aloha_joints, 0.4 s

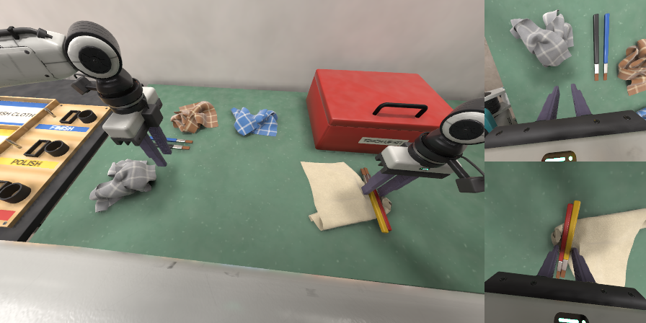R joints 81 73 -90 114 84 -83 42, 398 -351 821, 1 0 -100, 1 100 0, 34. L joints 105 59 -103 117 97 -86 -31, 400 250 900, 0 -1 -100, 100 2 0, 30. Torso joints 310. Base. Head 6 54. Camera 142 8 1269, 58 6 -81, 10 -99 0
[1.828, 1.023, -1.794, 2.050, 1.693, -1.495, -0.548, 0.24, 1.416, 1.272, -1.574, 1.983, 1.461, -1.449, 0.730, 0.27, 0.310, 0.000, 0.000, 0.000, 0.101, 0.949]

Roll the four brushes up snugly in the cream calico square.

[1.810, 0.837, -1.787, 2.020, 1.698, -1.397, -0.274, 0.24, 1.424, 1.252, -1.562, 1.947, 1.479, -1.459, 0.719, 0.27, 0.309, 0.000, 0.000, 0.000, 0.101, 0.949]
